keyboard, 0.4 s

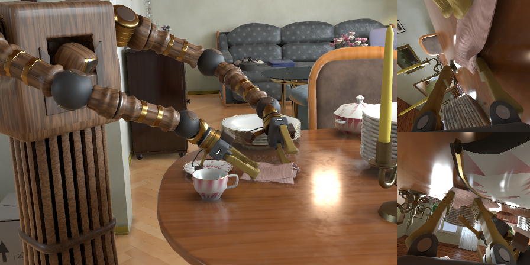R 123 427 1223, 80 59 -6, 7 0 100, 36. L 224 410 1252, 14 45 -88, -7 89 44, 50. Camera 450, -1 26 97, 100 4 0

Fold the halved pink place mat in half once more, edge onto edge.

-
